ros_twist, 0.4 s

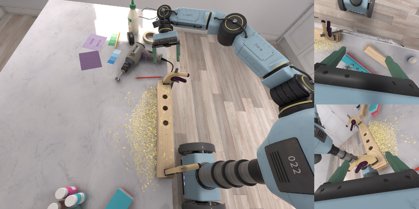R 442 -463 184, -7 88 -48, 91 -13 -38, 100. L 360 238 356, -1 -1 -100, 0 100 -1, 110. Camera 536 42 674, -9 -47 -88, -99 0 11

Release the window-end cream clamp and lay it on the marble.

right_twist: {linear: {x: -0.097, y: -0.027, z: -0.081}, angular: {x: 0.67, y: 1.00, z: -0.67}}
right_gripper: {position: 0.097}
left_twist: {linear: {x: 0.000, y: 0.000, z: 0.000}, angular: {x: 0.00, y: 0.00, z: 0.00}}
left_gripper: {position: 0.110}
